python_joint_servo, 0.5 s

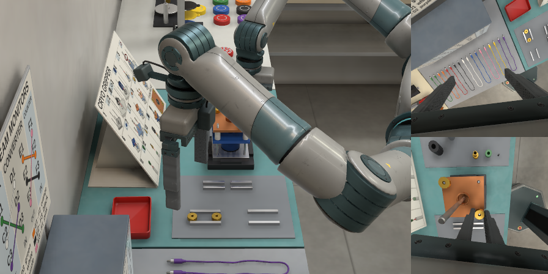R joints 119 21 -116 113 -69 67 160, 519 -57 928, 0 0 -100, -98 -19 0, 23. L joints 162 64 -134 87 -65 116 -163, 452 560 1212, 0 0 -100, 0 -100 0, 128. Torso joints 608. Base. Camera 105 1450 1979, 27 -77 -58, -94 -34 1
right.servo_j([2.075, 0.364, -2.033, 1.965, -1.211, 1.167, 2.796])
right.gripper.move(0.023)
left.servo_j([2.834, 1.122, -2.335, 1.511, -1.127, 2.019, -2.849])
left.gripper.move(0.128)
torso.move(0.608)
base.move(0.000, 0.000, 0.000)

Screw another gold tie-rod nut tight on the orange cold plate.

right.servo_j([1.995, 0.389, -1.933, 1.962, -1.266, 1.265, 1.937])
right.gripper.move(0.038)
left.servo_j([2.834, 1.125, -2.335, 1.515, -1.128, 2.018, -2.848])
torso.move(0.609)
